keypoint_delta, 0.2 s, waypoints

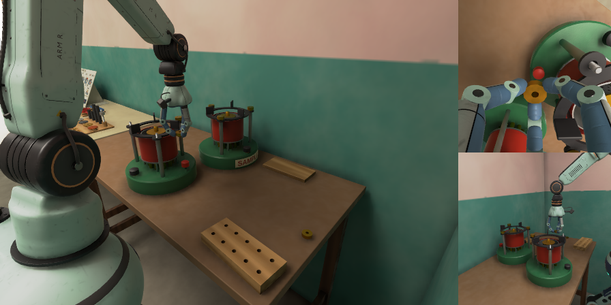R -164 288 775, 0 100 1, -71 -1 70, 22, tips 0 -19 146, 17 9 146, -16 9 146. Base. Camera 506, -1 43 90, 100 2 0

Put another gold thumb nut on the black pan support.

R478482496493500513509501485t500509497i489493495m509495496 B500500500
